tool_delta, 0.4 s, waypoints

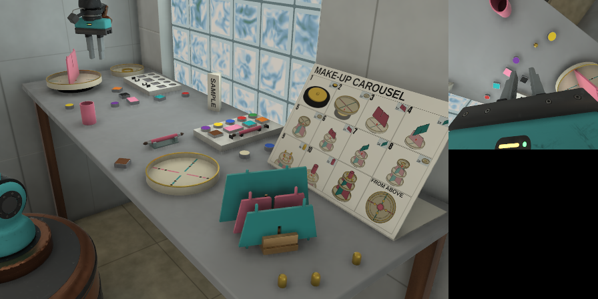R -435 327 1432, -1 100 0, -98 -1 22, 25. Base. Camera 516, 0 43 90, 100 0 0

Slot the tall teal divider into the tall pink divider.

R612366502501501524500 B500500500
